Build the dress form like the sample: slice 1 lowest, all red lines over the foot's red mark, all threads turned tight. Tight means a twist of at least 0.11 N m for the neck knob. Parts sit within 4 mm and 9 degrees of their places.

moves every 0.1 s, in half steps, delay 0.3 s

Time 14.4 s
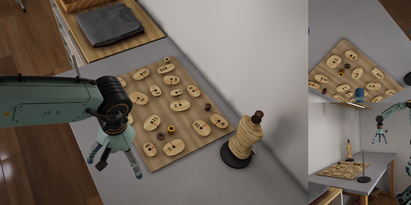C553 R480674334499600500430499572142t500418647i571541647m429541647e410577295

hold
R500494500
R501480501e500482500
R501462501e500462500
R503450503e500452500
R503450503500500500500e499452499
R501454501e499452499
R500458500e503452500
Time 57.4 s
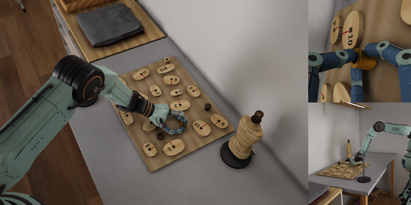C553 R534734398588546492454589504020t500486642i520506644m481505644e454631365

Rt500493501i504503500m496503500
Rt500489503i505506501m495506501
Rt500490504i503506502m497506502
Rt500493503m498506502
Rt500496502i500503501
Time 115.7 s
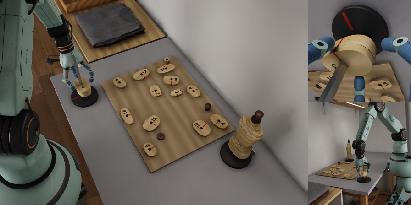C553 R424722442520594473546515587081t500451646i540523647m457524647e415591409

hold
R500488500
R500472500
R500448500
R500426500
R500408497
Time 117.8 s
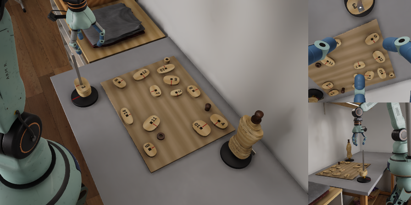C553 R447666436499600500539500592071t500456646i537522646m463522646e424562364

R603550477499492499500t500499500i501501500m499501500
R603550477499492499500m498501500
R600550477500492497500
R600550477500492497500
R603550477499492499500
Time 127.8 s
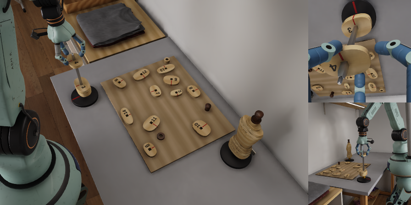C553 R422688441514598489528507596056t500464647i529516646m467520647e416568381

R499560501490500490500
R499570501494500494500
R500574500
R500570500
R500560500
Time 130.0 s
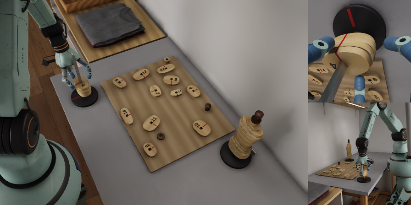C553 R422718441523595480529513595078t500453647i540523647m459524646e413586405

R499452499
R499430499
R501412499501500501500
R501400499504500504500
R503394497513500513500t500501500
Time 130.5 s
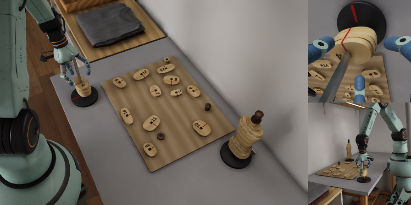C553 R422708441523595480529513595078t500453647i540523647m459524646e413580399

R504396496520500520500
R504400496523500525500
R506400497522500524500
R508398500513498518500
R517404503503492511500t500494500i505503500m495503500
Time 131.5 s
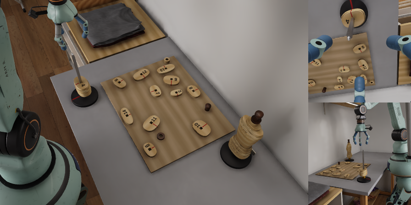C553 R429662443499600500514500599088t500448647i544526647m455526646e420562364

R557528513501464499500
R553534512500464500500
R545542511499464499500
R540550511500462497500
R534554508501462499500
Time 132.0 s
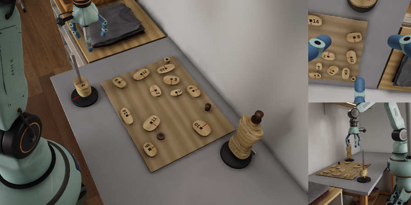C553 R447670447499600500475500597089t500448647i545526647m455526646e425565372

R528560505501464499500
R524564507500464500500
R521566507500462500500
R517566505501462499500
R511566503501464499500
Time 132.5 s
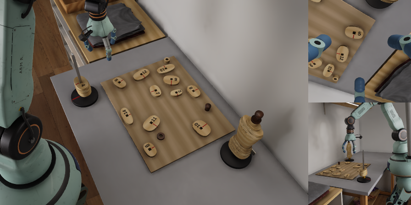C553 R455686449499600500443500582089t500448647i545526647m455526646e431571382

R507568501499464499500
R507570501499464499500
R504570501501464499500
R503570500503462500500
R501564501500464500500
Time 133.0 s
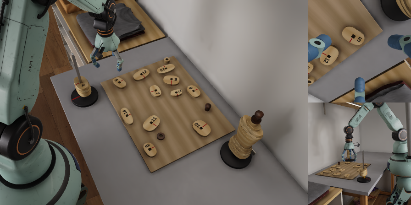C553 R458702449500600499420500561089t500448647i545526647m455526646e436579392

R501560501500468500500
R501550501500474500500
R501536499500482500500
R500520500501488499500
R500510500
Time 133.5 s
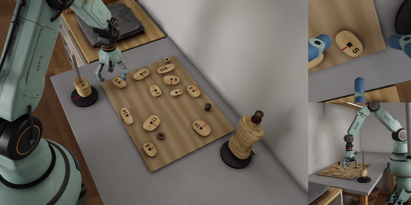C553 R459720450500600499406500533089t500448647i545526647m455526646e440587400

hold
hold
hold
R501512501500498500500
R500528503500496500500
R500544503
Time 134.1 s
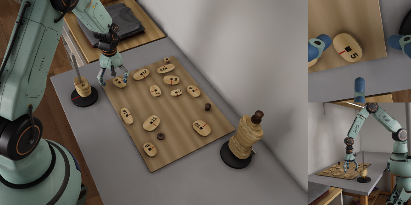C553 R459723449500600500404500528089t500448647i545526647m455526646e440589402

R500554503500498500500
R500548500
R500530500
R500514500
R500506500
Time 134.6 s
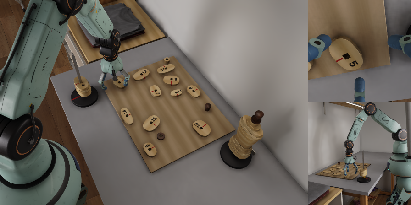C553 R459734450500600500403500525089t500448647i545526647m455526646e442596407

hold
Rt500505500i496497500m505497500
hold
Rt500505500i496497500
Rt500505500i496498500m504497500
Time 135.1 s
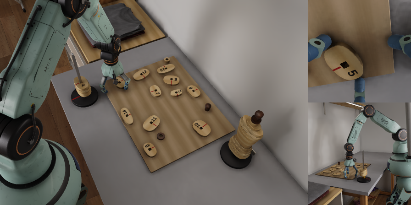C553 R459736450500600500403500525087t500448647i544526647m455526646e443598408

Rt500501500i498499500m502499500
Rt500504499i494497499m506496499
hold
Rt500506499i495497499m507495499
Ri497498500m506494500
hold
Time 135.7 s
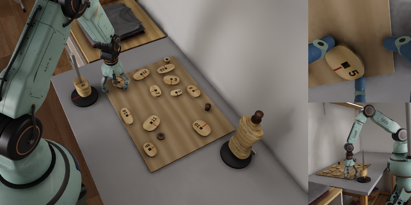C553 R459736450500600500403500525076t500453647i538522646m460525646e443598408

hold
R500488500
R500474500
R500450500m504493499
R500430500500502500500
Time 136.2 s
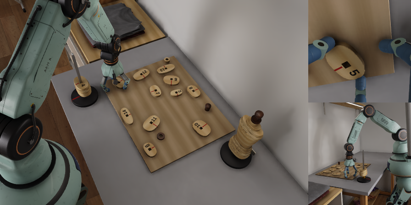C553 R459735450500600500403500525072t500453646i534519646m461525647e443597408

R499414499500510500500
R497414497499522501500
R499432499499532501500
R500458500499536501500
R500472500499536501500
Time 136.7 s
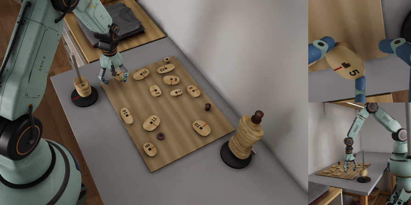C553 R459716450500600500406500533072t500453646i534519646m461524647e439585398

R500472500500536500500
R499472499500538500500
R499474499500538500500
R500472500500538500500m504492499
R499472499499538501500
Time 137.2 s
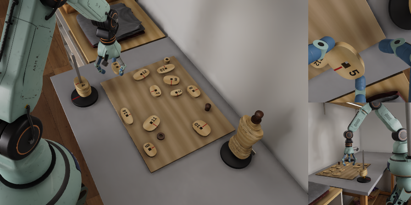C553 R459707450500600500420500561072t500453646i534519646m461524647e437580394

R499474499499538501500
R499472501500538500500
R497472500500536500500
R499474499500536500500
R499474499500536500500
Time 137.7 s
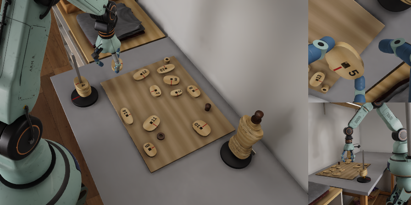C553 R458699450499600499447500585073t500453646i534519646m460524647e435577390

R499474499500536500500
R499472499500538500500
R497472497499538501500
R494474497499538501500
R494474497500536500500
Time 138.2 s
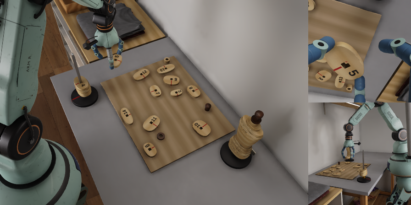C553 R458692449500600500480500598073t500453646i534519646m460524647e433574386

R493474496500536500500
R490474496499538499500
R490474496499536499500
R490476496500536500500
R491476494500538500500
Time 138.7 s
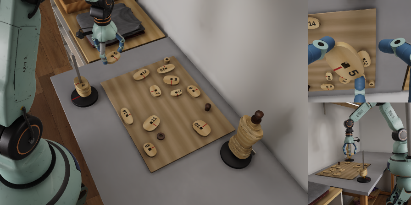C553 R456685448499600499516501599073t500453646i534519646m460524647e431571382

R491474494500538500500
R490474496500538500500
R489474495499538501500
R490474496499538501500
R491476494500538500500
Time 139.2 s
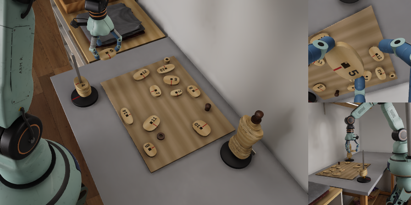C553 R453678447500600499549501587073t500453646i534519646m460524647e429568378

R491476494500536500500
R489476495500536500500
R487478493500538500500
R487478493500538500500
R486480492499538499500
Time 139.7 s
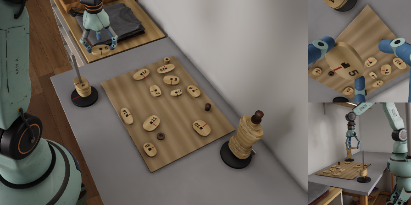C553 R450670446499600499579502561073t500453646i534519646m460524647e427566374

R483482492497538500500
R483484492500536500500
R481488490500536500500
R479490488500538500500
R476490488500538500500
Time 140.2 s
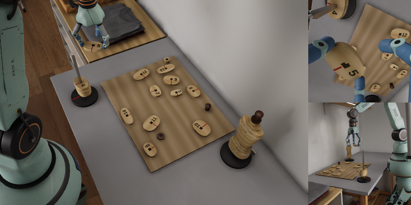C553 R446665444499600498594502533073t500453646i534519646m460524647e425564369

R476490488500538500500
R477492489499538501500
R477492489499538501500
R476494488500536500500
R476492488499538499500
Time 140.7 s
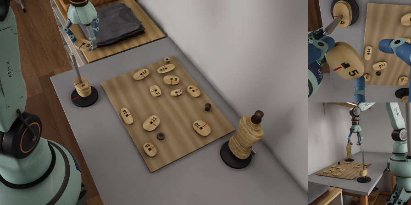C553 R440663441499600498600501498073t500453646i534519646m460524647e422562365

R477492489499536499500
R479494490500532500500
R483494492499528501500
R489496495499520501500
R493498496500512500500
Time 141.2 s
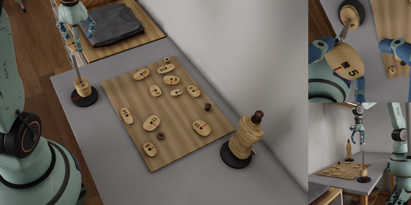C553 R434661438499600498593500464073t500453646i534519646m460524647e420561361

hold
hold
hold
R499510504
R497522509t500505500i501501500m505495499
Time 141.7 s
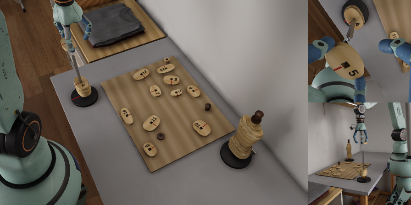C553 R432660436499600498587500451073t500453646i534519646m460524647e420560360

R497538514501498499500m504495499
R499546516503496497500
R499546513i501501500
R500538506t500504499
R499532501
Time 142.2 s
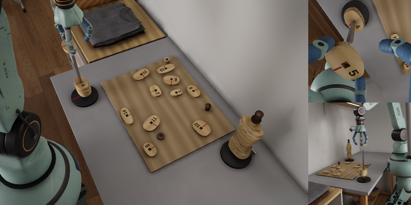C553 R431666439499600498588500452073t500453647i534520646m460524647e420562365

R500530500
R500534500499500501500
R501536501497500506500
R501540501495500511500t500504500i501500500m503495500
R501542501492500514500
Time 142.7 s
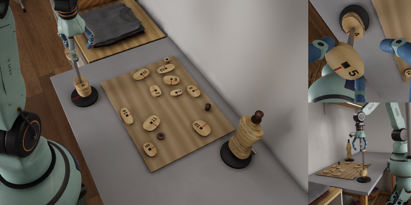C553 R431676440500600498588499453074t500453646i535520646m460524646e421564371

R501544501489500517500
R503544503489500517500
R503546500489500517500
R503546500489500517500
R501550501490500516500
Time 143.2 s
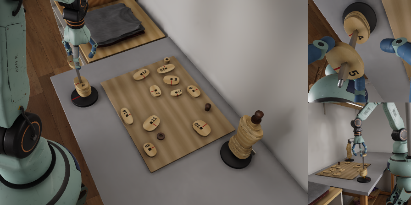C553 R431688440486599490588508453075t500453647i536520646m459524647e426570382

R501558501493500513500
R500568500496500507500
R500570500
R500560500
R500544500
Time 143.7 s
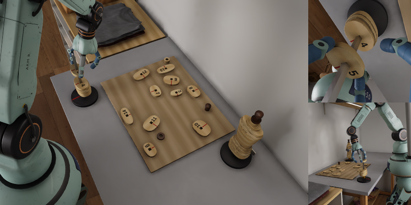C553 R431702440474595483586515452075t500453647i536520646m459524647e432579394

R500530500
R500522500t500503500m503497499
Rt500501500m501499500
R500504500t500499500i501501500m499501500
Rt500497500i503502500m497502500
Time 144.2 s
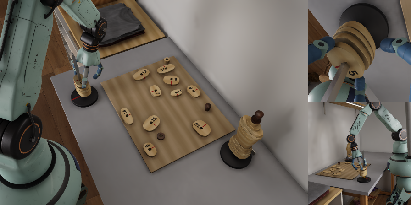C553 R431715440474595482586515452075t500453647i536520646m459524647e434585401

Rt500495500i505503500m495502500
Rt500489500i512507501m491505500
Rt500493500m494503500
Ri508505500
hold
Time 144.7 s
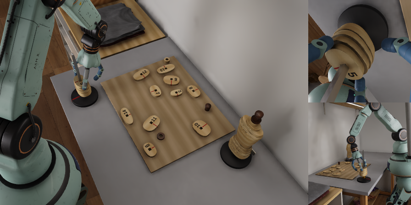C553 R431716440474595482586515452083t500449647i539522646m455526647e434586401

Ri502501500
hold
hold
R500488500
R500472500
R499448499
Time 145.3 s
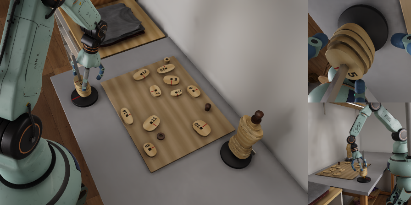C553 R431716440474595482586515452098t500443647i549528647m451529647e434586401

R499426499
R499406499503500494500
R499398499508500486500
R497392497514500477500
R496396496518500473500
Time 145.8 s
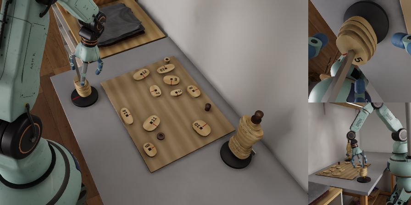C553 R431702440474595483586515452098t500443647i549528647m451529647e431577392

R497392497518500473500
R499396496515502476500t500506500i495497500m505497500
R514410483508508486500t500512500i490494500m510494500
R533434466503518497500i490494500m510494500
R553478448500528500500t500510500i490494500m510494500
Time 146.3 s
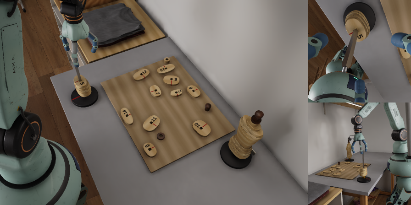C553 R431673440496600497588502453098t500443647i549528647m451529647e421562367

R564520437500534500500t500511500i490494500m510494500
R568542433500538500500t500503499i496498499m504498499
R567548431500540500500t500503499i496498499m504497499
R564552434499538499500t500501500m501499500
R563556435499538499500t500504500i496498500m503498500
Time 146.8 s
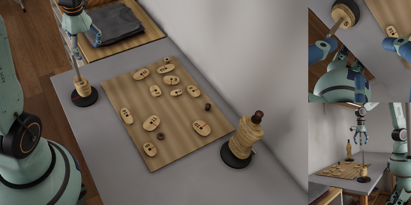C553 R443666427500600501575501434065t500460647i535520647m465521647e421559354

R561560437499538499500i498499501
R563560435499538499500i497498500m504498500
R564560437500538500500t500499500i500500501m500500501
R563560438500538500500t500502500i497498499m503498500
R561560437499538499500t500500501i501500500m499500500
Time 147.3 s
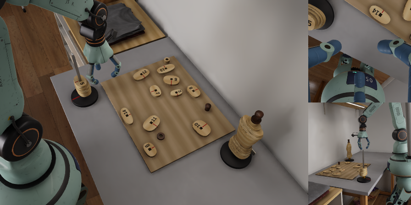C553 R460681409500600500546500411057t500464646i532518646m468518646e425560355

R561560437499538499500
R561560437499538499500m499501500
R564562437499538499500
R563560438499538499500
R563560438500538497500
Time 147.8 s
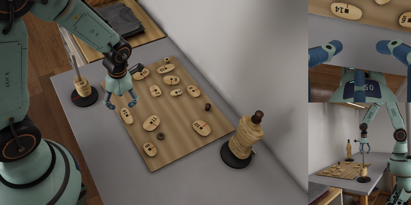C553 R477697391499600500511501401056t500464647i531517646m469518646e439564360

R564562437500540497500
R563560438499538499500
R557554444499534499500
R547546451499528499500
R533534466499520499500
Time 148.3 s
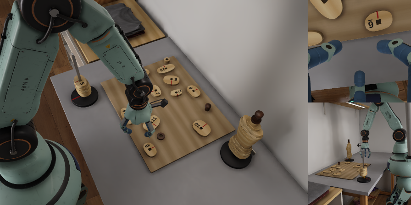C553 R494713374499600500475500403057t500464647i531518646m469518646e459573360

R520520480499512499500
R510508490
hold
hold
hold
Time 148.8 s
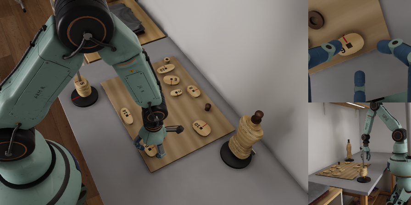C553 R503722364499600500456500410057t500464647i531518646m469518646e469580358

R499514504
R500528506
R503544506501498499500
R501556504
R500546503
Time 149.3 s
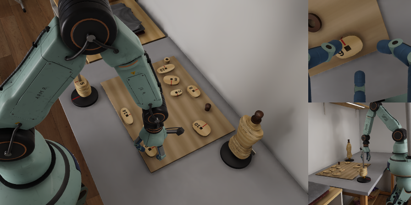C553 R503725365500600499456499410057t500464647i531518646m469518646e471582359

R500530500
R500516500
hold
hold
Rt500506499i496498500m504498500
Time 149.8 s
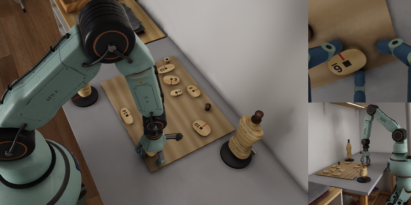C553 R503735365500600500457500410057t500464647i531518646m469518646e478589361

hold
Rt500506499i496498500m504498500
Rt500505500i496498500m504497500
Rt500499500i496498500m499500500
Ri496498500
Rt500503499i498499499m504497499
